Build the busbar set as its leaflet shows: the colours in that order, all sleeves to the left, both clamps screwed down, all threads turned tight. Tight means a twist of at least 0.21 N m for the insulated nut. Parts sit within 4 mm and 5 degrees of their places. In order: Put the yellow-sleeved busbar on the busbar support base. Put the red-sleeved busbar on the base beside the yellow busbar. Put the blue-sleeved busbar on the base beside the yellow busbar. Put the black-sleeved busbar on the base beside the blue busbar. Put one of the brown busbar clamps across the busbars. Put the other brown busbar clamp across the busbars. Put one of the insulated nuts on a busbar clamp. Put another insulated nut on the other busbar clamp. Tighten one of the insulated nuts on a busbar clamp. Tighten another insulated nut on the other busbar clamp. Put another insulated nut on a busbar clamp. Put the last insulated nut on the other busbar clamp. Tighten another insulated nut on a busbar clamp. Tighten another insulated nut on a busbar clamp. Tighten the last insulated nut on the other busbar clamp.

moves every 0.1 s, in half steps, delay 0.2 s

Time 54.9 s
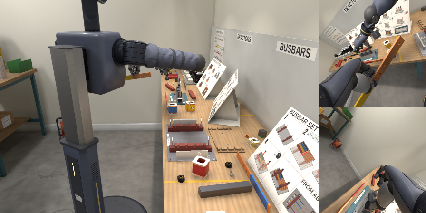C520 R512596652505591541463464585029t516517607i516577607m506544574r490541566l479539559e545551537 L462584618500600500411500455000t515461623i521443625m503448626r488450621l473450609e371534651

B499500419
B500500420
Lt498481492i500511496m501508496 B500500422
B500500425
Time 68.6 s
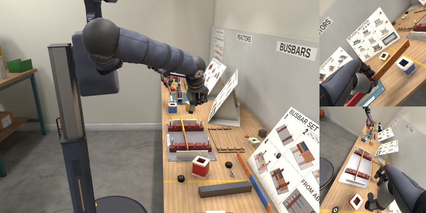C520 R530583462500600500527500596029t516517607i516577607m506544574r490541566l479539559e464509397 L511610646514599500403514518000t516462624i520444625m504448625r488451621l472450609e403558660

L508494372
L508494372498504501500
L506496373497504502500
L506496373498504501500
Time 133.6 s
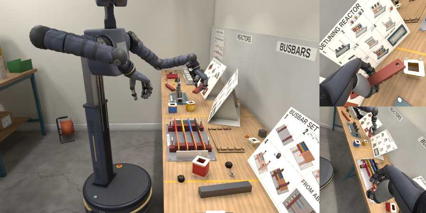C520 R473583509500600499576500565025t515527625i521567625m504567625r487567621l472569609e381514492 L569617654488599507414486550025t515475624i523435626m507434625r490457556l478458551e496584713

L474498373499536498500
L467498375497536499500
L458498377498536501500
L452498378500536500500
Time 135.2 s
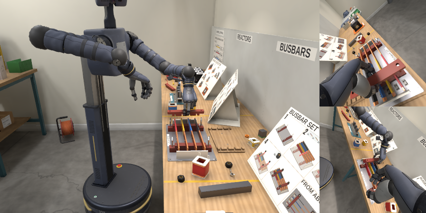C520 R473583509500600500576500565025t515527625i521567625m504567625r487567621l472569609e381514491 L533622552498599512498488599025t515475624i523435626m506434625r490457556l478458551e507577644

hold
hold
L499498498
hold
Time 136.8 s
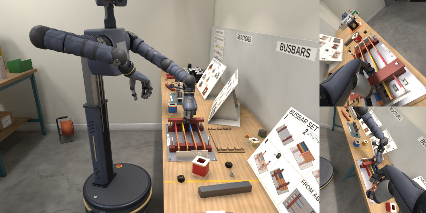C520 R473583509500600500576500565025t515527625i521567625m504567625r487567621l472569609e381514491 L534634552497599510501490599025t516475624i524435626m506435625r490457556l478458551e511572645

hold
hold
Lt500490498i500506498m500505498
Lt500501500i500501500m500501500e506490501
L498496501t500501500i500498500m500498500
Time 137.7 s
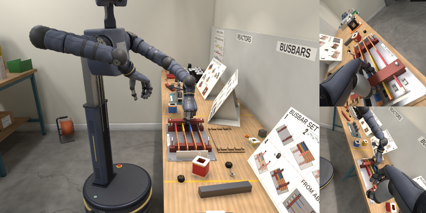C520 R473583509500600500576500565025t515527625i521567625m504567625r487567621l472569609e381514491 L534633552497599510501490600032t516478624i524431626m506431625r490457556l478458551e513569645

L501450502t500510500m500488500r500502506l500501504
L500430500r500501504l500501503e521460510
L501412502l500499504e526446509
L499408503r500500502
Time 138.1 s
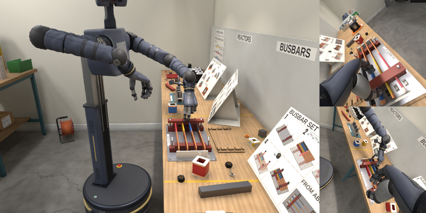C520 R473583509500600500576500565025t515527625i521567625m504567625r487567621l472569609e381514491 L534625552497599510501490600056t516489625i524417626m506418625r490460561l478460554e515566646

L498412501t499500500r500500502
L500428500r500500502l500500501
L500448500r500500502
L500474500r500500502l501500501
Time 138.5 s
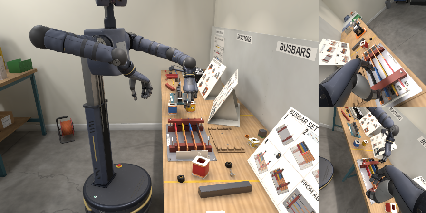C520 R473583509500600500576500565025t515527625i521567625m504567625r487567621l472569609e381514491 L534604552498600510501490600058t515490624i524417626m506417625r490460563l478460558e520554649

Lr500500502
Ll501501501
hold
hold
L497500502
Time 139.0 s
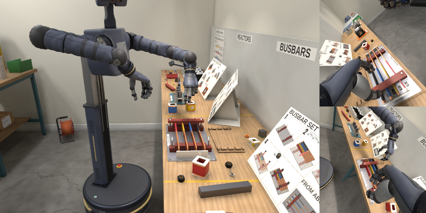C520 R473583509500600500576500565025t515527625i521567625m504567625r487567621l472569609e381514491 L534600552497599510501490600058t515490624i524417626m506417625r490460566l479461559e520552649

L496500508498502504500
L491500516497502509500
L488498525495502513500e500530529
L489496534491502516500e497546538
L490494546488502518500e495552549
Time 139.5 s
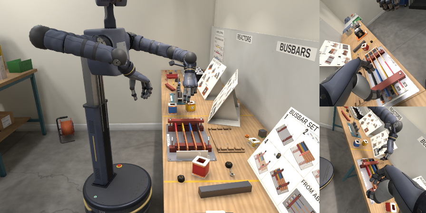C520 R473583509500600500576500565025t515527625i521567625m504567625r487567621l472569609e381514491 L532600554494599509502492600058t515490624i524417626m506417625r490460566l479461559e521553651

L493492558486502519500e491556562
L499490570485502517500e485562568
L505488586484502516500e477566576
L511488601485500513500e469564583
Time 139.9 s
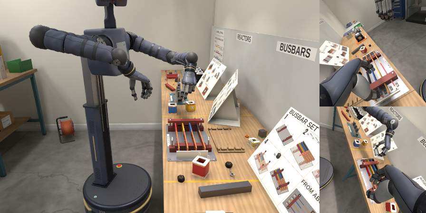C520 R473583509500600500576500565025t515527625i521567625m504567625r487567621l472569609e381514491 L530599565480598499504502600058t515490624i524417626m506417625r490460566l479461559e518568666

L514490614485496510500e462558591
L516492627486496505500e455554593
L514494638490496500500e448546595
L508496644496494493500e444536596
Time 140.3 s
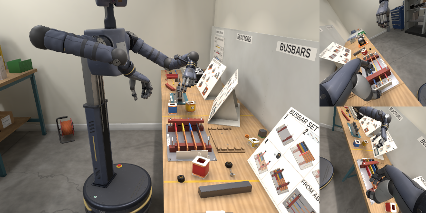C520 R473583509500600500576500565025t515527625i521567625m504567625r487567621l472569609e381514491 L532596584473595487503514599058t515490624i524417626m506417625r490460566l479461559e513578680

L502496646500494490500e440526594
L495494643504496488500e441516588
L490492635507496486500e442506582
L485492624512498485500e447498575
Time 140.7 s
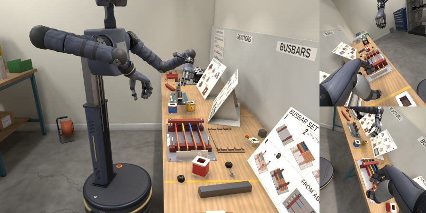C520 R473583509500600500576500565025t515527625i521567625m504567625r487567621l472569609e381514491 L534595615478596481499519598058t515490624i524417626m506417625r490460566l479461559e500587702

L480490610516500484500e453490566
L477488595516500484500e459486557
L478488578515502487500e466484547
L481490561513502491500e473484535
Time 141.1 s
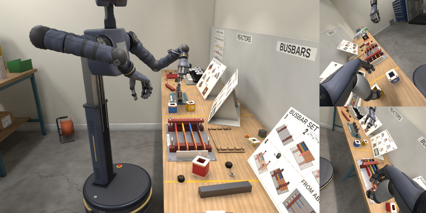C520 R473583510500600500576500565025t515527625i521567625m504567625r487567621l472569609e381514491 L530593646492599490499510599058t515490624i524417626m506417625r490460566l479461559e485586722

L487490545512502492500e482486527
L491494530508502494500e490490517
L495498513
hold
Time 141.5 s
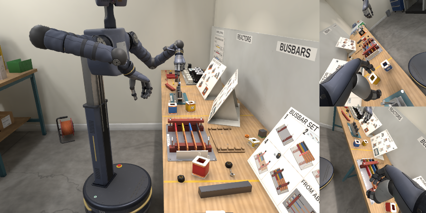C520 R473583509500600500576500565025t515527625i521567625m504567625r487567621l472569609e381514491 L527590659500600499500501600058t515490624i524417626m506417625r490460566l479461559e480583728

L500500500
hold
hold
L488504522500488500500
L475510548500476500500
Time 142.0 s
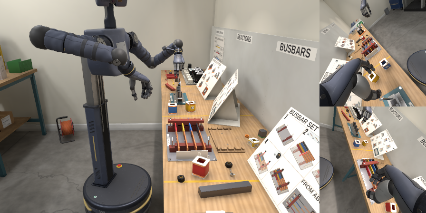C520 R473583509500600500576500565025t515527625i521567625m504567625r487567621l472569609e381514491 L526590660500600500501500600058t515490624i524417626m506417625r490460566l479461559e480583729

L462518572500466500500e401512536
L454520586500456500500e379526521
L448524598501450502500e361536502
L443526606501446502500e354538480
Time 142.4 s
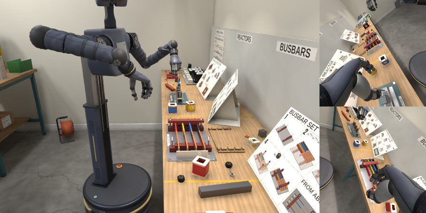C520 R473583510500600500576500565025t515527625i521567625m504567625r487567621l472569609e381514491 L519594674500600499476501597058t515490624i524417626m506417625r490460566l479461559e459586735

L447528611501442502500e358536465
L453530616503440501500
L464530621503440501500
L476530622501438502500
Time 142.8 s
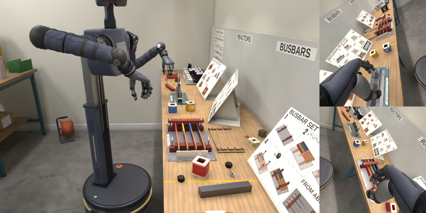C520 R473583509500600500576500565025t515527625i521567625m504567625r487567621l472569609e381514491 L509599696500600499442501581058t515490624i524417626m506417625r490460566l479461559e436592731

L494532623501436502500
L509534624501436502500
L522532622501438502500
L533532620501438502500e527514497
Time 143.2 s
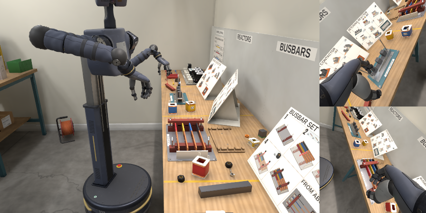C520 R473583509500600500576500565025t515527625i521567625m504567625r487567621l472569609e381514491 L505606726500600500408500540058t515490624i524417626m506417625r490460566l479461559e417595721

L543530618502438499500
L550530616502440499500
L547540608500444500500
L542552595500450500500
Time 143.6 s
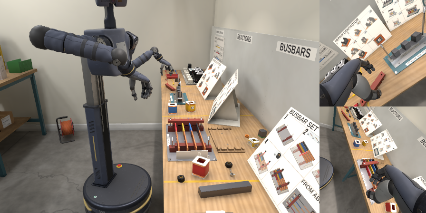C520 R473583509500600500576500565025t515527625i521567625m504567625r487567621l472569609e381514492 L513612752500600500400500495058t515490624i524417626m506417625r490460566l479461559e425597723

L529566565502466499500
L517580532503482501500
L508576509
L503560498502498499500
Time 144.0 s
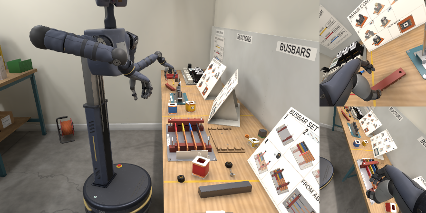C520 R474583510500600500576500565025t515527625i521567625m504567625r487567621l472569609e381514492 L519624767500600499405500470058t515490624i524417626m506417625r490460566l479461559e431599723

L501536497
L502516499
hold
hold
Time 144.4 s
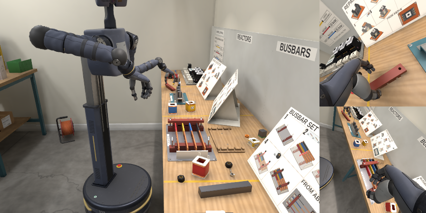C520 R473583509500600500576500565025t515527625i521567625m504567625r487567621l472569609e381514491 L519635768500600500405500468058t515490624i524417626m506417625r490460566l479461559e432602719

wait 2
L499522498t500498500i500501500m500503500
L497542499t500495500i500504500m500505500
L498548501m500505500
L498542501t500495500i500504500m500505500
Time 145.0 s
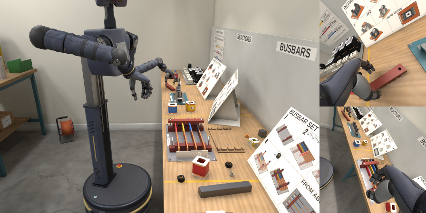C520 R473583509500600500576500565025t515527625i521567625m504567625r487567621l472569609e381514491 L519638768500600500405500468056t515489624i524417626m506419625r490460566l479461559e432603717

L500526500t500496500i500505500m500505500
L500510500t500496500i500505500m500505500
L500500500t500496500i500506500m500505500
Lt500496500i500506500m500505500
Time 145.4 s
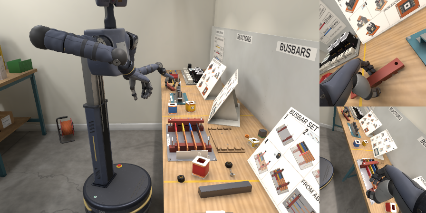C520 R473583510500600500576500565025t515527625i521567625m504567625r487567621l472569609e381514491 L519645768500600500405500468044t515483625i524423626m506425625r490460566l479461559e432604716

Lt500496500i500506500m500505500
Lt500496500i500506500m500505500
Lt500495500i500507500m500505500
Lt500495500i500507500m500500499
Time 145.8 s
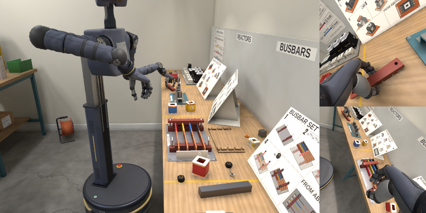C520 R473583509500600500576500565025t515527625i521567625m504567625r487567621l472569609e381514491 L519645768500600500405500468033t515479625i524431626m506431626r490460566l479461559e432604716

Lt500499500i500502500m500501500
Lt501492498i499504498m500504498r500500499
Lt501484496i499508497m500508498r500500497l500500497
Lt502479494i499511497m500510497
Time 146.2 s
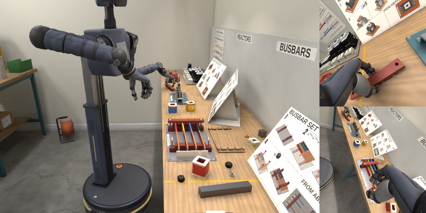C520 R473583509500600500576500565025t515527625i521567625m504567625r487567621l472569609e381514491 L519645768500600500405500468028t515477625i524434626m506433625r490460566l479461559e432604716

Lr500500497
L500494500t502479494i498511497r500500497l501499498
L500472500l501499498
L501442502m499510496r500500497l501499498
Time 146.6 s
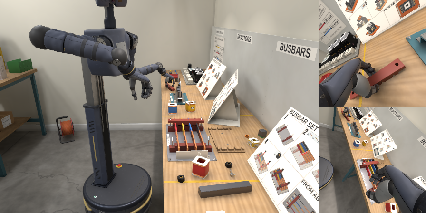C520 R473583509500600500576500565025t515527625i521567625m504567625r487567621l472569609e381514491 L519645768500600500405500468025t515475624i524435626m507435625r490460562l479461556e432604716

L500412500l500500498
L500392500r500499497l500500498e505480528
L500384500e512478533
L499384498r500499498l500499498
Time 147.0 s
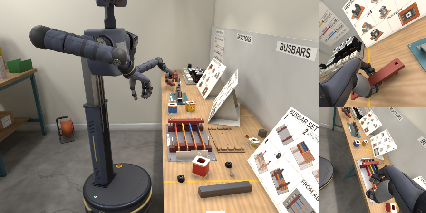C520 R473583510500600500576500565025t515527625i521567625m504567625r487567621l472569609e381514491 L519628768500600500405500468025t515475624i523435626m506435625r490460559l479460553e431600720

L495390482498508501500
L490398461498518501500
L480428424500532500500r499499499
L473460388500546500500
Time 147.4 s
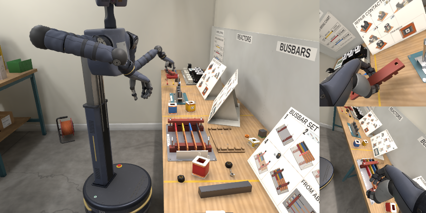C520 R474583510500600500576500565025t515527625i521567625m504567625r487567621l472569609e381514491 L518607765500600500404500472025t515475624i523435626m506435625r490459557l478459551e433596726

L469478371498552501500
L473486366498554501500t501480494r500498499
L487492366497556499500
L504492367497558499500
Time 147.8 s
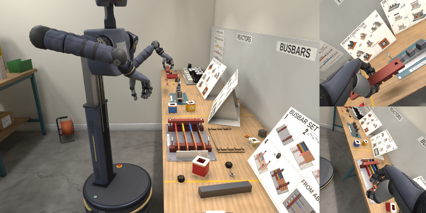C520 R473583509500600500576500565025t515527625i521567625m504567625r487567621l472569609e381514491 L512597737500600501401500511025t515475624i523435626m506435625r490458556l478459551e428596725

L521490367497556499500
L538490371498554501500
L553490375498552501500
L565490379499550498500e604480526
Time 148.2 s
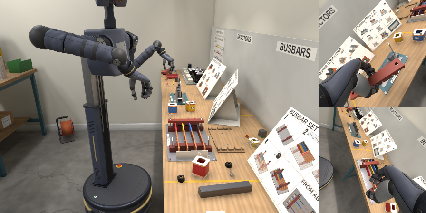C520 R473583510500600500576500565025t515527625i521567625m504567625r487567621l472569609e381514491 L516596708499600500414499551025t515475624i523435626m506435625r490457556l478459551e434595728

L574490385498548497500e619474519
L579490389497546499500e628466510
L578490394497542499500e626466494
L573490405496538498500e616474475
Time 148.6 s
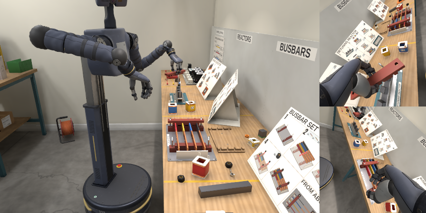C520 R473583510500600499576500565025t515527625i521567625m504567625r487567621l472569609e381514491 L529594686500600501435499576025t515475624i523435626m506435625r490457556l478459551e453590733

L554492427498530497500
L537494451499520498500
L519496475499510498500
L508496490
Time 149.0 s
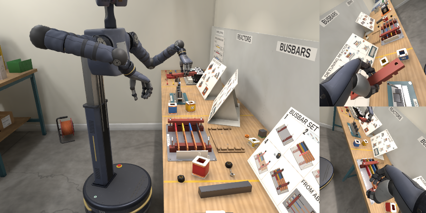C520 R474583509500600500576500565025t515527625i521567625m504567625r487567621l472569609e381514491 L543593667499600501457499590025t515475624i523435626m506435625r490457556l478459551e480584728

L502498499497500499500
hold
hold
hold
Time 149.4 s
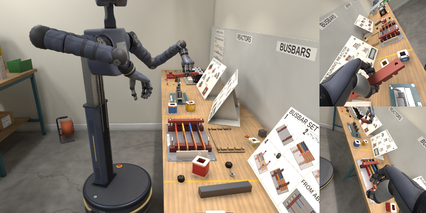C520 R473583510500600500576500565025t515527625i521567625m504567625r487567621l472569609e381514491 L544592666500600500459500591025t515475624i523435626m506435625r490457556l478459551e481584727

hold
L499498498 B500500499
B500500493
L500498500 B500500483
B500500471
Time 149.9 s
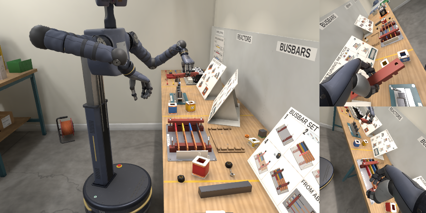C520 R473583509500600500576500565025t515527625i521567625m504567625r487567621l472569609e380514492 L544592665500600500459500591025t515475624i523435626m506435625r490457556l478459551e482584726

B500500460
R496500498 L499496496 B500500450
R496500498 B500500441
L499498498 B500500434
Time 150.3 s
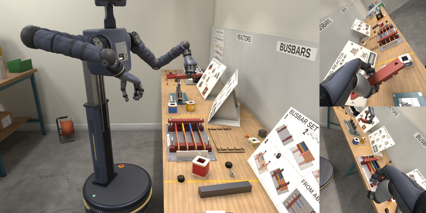C520 R459583503500600500583500556025t515527625i521567625m504567625r487567621l472569609e365514496 L548592649500600499470500595025t515475624i523435626m506435625r490457556l478459551e493584717

R497500499 B500500429
B500500426
L497498499 B500500424
B500500424
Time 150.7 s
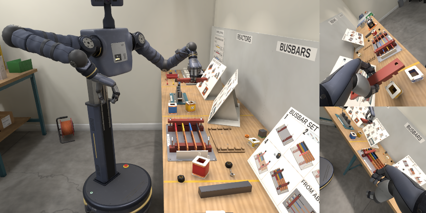C520 R435583496500600500592500539025t515527625i521567625m504567625r487567621l472569609e345513505 L551592623500600500488500599025t515475624i523435626m506435625r490457556l478459551e507584703

B500500426
B500500430
B500500436
B500500444
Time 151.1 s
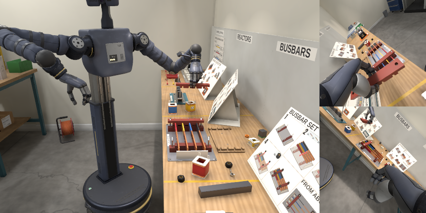C520 R401583494500600500599500514025t515527625i521567625m504567625r487567621l472569609e314513529 L545592587500600500514500599025t515475624i523435626m506435625r490457556l478459551e525584673

B500500453
L501498502 B500500463
R503500501 B500500474
L502498503 B500500486
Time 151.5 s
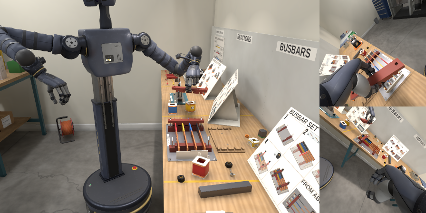C520 R382583497500600500600500499025t515527625i521567625m504567625r487567621l472569609e301513544 L538592567500600500529500596025t515475624i523435626m506435625r490457556l478459551e531584655

R503498501
R503498501
hold
hold
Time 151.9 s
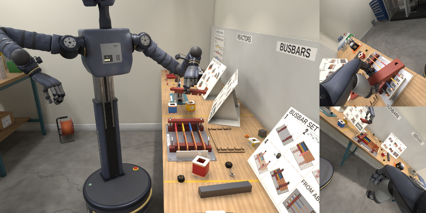C520 R379583497500600500600500497025t515527625i521567625m504567625r487567621l472569609e299514547 L537592565500600500531500595025t515475624i523435626m506435625r490457556l478459551e532584652

hold
L498506475500496500500
L497516449500492500500
L497526420500490500500
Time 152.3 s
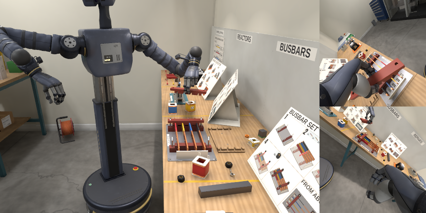C520 R379583498500600499600500497025t515527625i521567625m504567625r487567621l472569609e299514547 L537593563500600500530500595025t515475624i523435626m506435625r490457556l478459551e532585651

L494534398499488498500
L492538385499484498500
L493538382497482499500
L493538382497484499500
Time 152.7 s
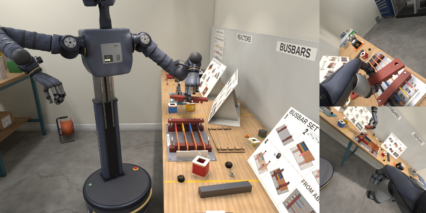C520 R379583497500600499600500497025t515527625i521567625m504567625r487567621l472569609e299514547 L536600545500600500523500597025t515475624i523435626m506435625r490457556l478459551e531587639

L493540382498484497500
L493540379498482497500
L493540382497484499500
L493546394497486499500
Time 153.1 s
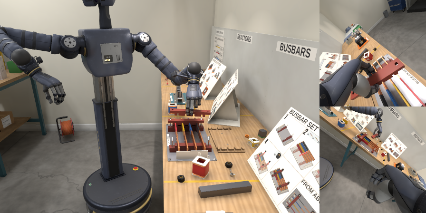C520 R379583497500600499600500497025t515527625i521567625m504567625r487567621l472569609e299514547 L535610515500600499508500600025t515475624i523435626m506435625r490457556l478459551e524588612

L495552414498488497500
L496552452498492497500
L500544486
L501528502
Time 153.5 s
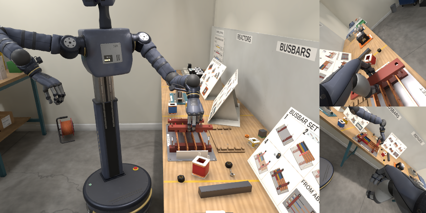C520 R379583497500600500600500497025t515527625i521567625m504567625r487567621l472569609e299514547 L534621497501600499500501600025t515475624i523435626m506435625r490457556l478459551e517586598

L501510502
L500500500
hold
hold
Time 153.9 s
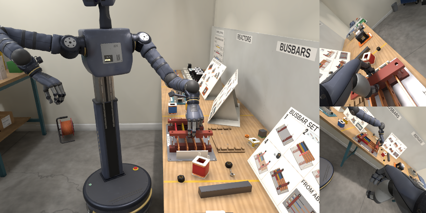C520 R379583498500600500600500497025t515527625i521567625m504567625r487567621l472569609e299514547 L534625497501600498500502600025t515475624i523435626m506435625r490457556l478459551e516587598

hold
hold
hold
L499504503497500502500
L501510504494500502500
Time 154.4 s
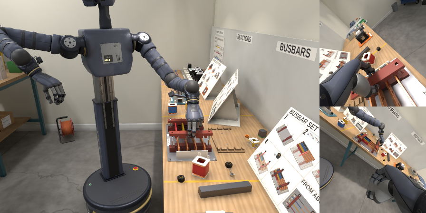C520 R379583497500600500600500497025t515527625i521567625m504567625r487567621l472569609e299514547 L534625497501600498500502600025t515475624i523435626m506435625r490457556l478459551e516587598

L501520504
L499526503
L498530501
L500528500
